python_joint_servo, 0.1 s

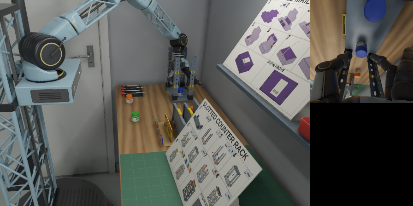R joints -42 58 -15 78 -3 51 25, 744 357 883, 5 -28 -96, 98 18 0, 53, tips 0 -39 176, 30 119 162, 0 37 178, -30 119 162. Torso joints 574. Base. Camera 349 -1068 1509, 15 88 -45, 99 -15 3
arm.servo_j([-0.734, 1.021, -0.263, 1.358, -0.056, 0.898, 0.437])
arm.gripper.move(0.053)
arm.move_thumb(0.000, -0.039, 0.176)
arm.move_index(0.030, 0.119, 0.162)
arm.move_middle(0.000, 0.037, 0.178)
arm.move_ring(-0.030, 0.119, 0.162)
torso.move(0.574)
base.move(0.000, 0.000, 0.000)

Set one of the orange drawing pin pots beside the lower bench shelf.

arm.servo_j([-0.733, 1.022, -0.261, 1.355, -0.057, 0.901, 0.438])
arm.gripper.move(0.054)
arm.move_thumb(0.000, -0.040, 0.176)
arm.move_index(0.030, 0.124, 0.157)
arm.move_ring(-0.030, 0.123, 0.158)
torso.move(0.600)
